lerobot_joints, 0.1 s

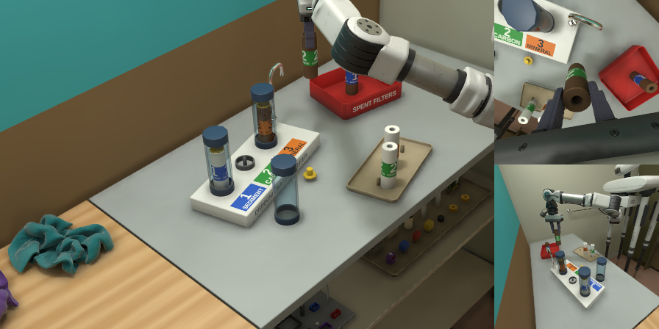R joints -42 114 86 76 68 99 -84, 810 6 1142, 1 0 -100, 73 -69 1, 34. Torso joints 666. Base. Camera -278 1194 1949, 61 -53 -59, -70 -71 -8
{"j1.pos": -42.1, "j2.pos": 113.9, "j3.pos": 85.8, "j4.pos": 76.5, "j5.pos": 67.6, "j6.pos": 98.8, "j7.pos": -83.6, "grip.pos": 31, "t1.pos": 666.1, "forward.pos": 0.0, "left.pos": 0.0, "turn_left.pos": 0.0}

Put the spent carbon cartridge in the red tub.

{"j1.pos": -37.4, "j2.pos": 113.2, "j3.pos": 87.2, "j4.pos": 78.2, "j5.pos": 67.7, "j6.pos": 96.7, "j7.pos": -89.3, "grip.pos": 0, "t1.pos": 666.1, "forward.pos": -0.2, "left.pos": 0.0, "turn_left.pos": 0.0}
